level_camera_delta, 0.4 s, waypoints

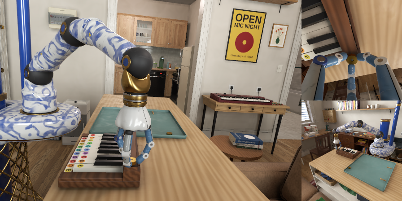R -29 268 478, 0 100 -1, 77 -1 -64, 25, tips 0 -21 145, 16 13 145, -18 9 144. Base. Camera 1209, 2 22 98, 100 -8 0

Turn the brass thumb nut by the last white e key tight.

R500501500500400501497t500500501i498497498m500500500 B500500500
